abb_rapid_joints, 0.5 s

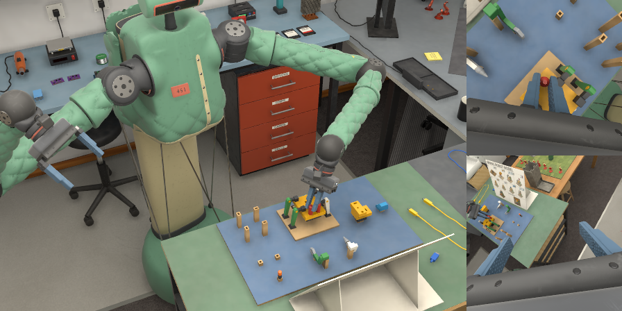R joints 25 73 25 118 -81 93 6, 577 -550 549, 63 38 -67, 47 -88 -6, 110. L joints 70 49 -78 116 -99 65 -9, 708 97 116, 13 -44 -89, -96 -28 0, 15. Torso joints 703. Base. Camera 1599 -787 1395, -64 42 -65, 58 81 -4
T_ROB_R: MoveAbsJ [24.7,73.4,25.0,118.1,-80.6,93.3,5.5], vmax, fine, tool0;
T_ROB_R: g_MoveTo 110.0;
T_ROB_L: MoveAbsJ [70.2,49.4,-78.1,116.1,-98.9,65.3,-9.4], vmax, fine, tool0;
T_ROB_L: g_MoveTo 14.6;
Set_torso [702.6];
Set_base [0.0,0.0,0.0];

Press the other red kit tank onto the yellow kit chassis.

T_ROB_R: MoveAbsJ [24.6,73.2,25.3,118.2,-80.6,93.5,5.5], vmax, fine, tool0;
T_ROB_L: MoveAbsJ [70.3,49.3,-78.1,116.2,-98.9,65.4,-9.3], vmax, fine, tool0;
T_ROB_L: g_MoveTo 29.5;
